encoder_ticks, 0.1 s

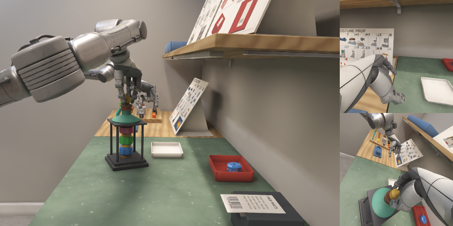R joints 97 70 -66 97 -75 69 -171, 584 -134 228, 1 0 -100, 72 69 0, 26, tips 15 29 134, 26 72 136, 7 71 136, -11 43 71. L joints 88 65 -73 103 74 -50 84, 755 150 161, 7 -53 -84, -99 -12 0, 40, tips 12 -12 134, 16 -89 135, 7 -47 80, -11 -43 71. Torso joints 521. Base. Camera 353 -1077 360, 38 91 -18, 93 -38 3
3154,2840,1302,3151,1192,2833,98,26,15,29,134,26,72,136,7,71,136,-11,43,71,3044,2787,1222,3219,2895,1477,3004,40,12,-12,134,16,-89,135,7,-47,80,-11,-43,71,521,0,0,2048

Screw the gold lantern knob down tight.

3193,2843,1275,3181,1124,2849,264,9,17,51,127,24,60,132,6,60,131,-11,44,68,3044,2788,1222,3220,2895,1477,3005,40,13,-12,134,17,-90,135,7,-47,80,-11,-43,71,521,0,0,2048
